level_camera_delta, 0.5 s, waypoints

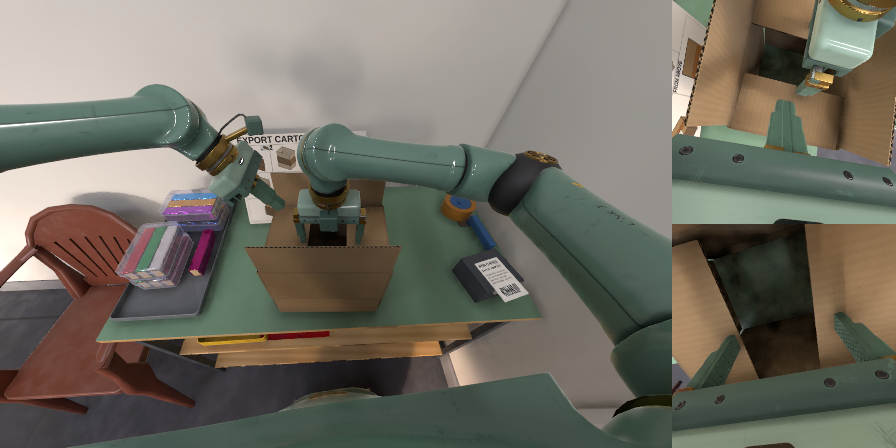R -12 397 295, 0 100 0, 100 0 -2, 110. L -120 325 328, 57 82 0, 0 1 -100, 0. Base. Head -7 50. Camera 631, 0 77 64, 100 0 0

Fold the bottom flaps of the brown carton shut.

R500502500500500501501 L495448600517500500500 B500500500 E501500
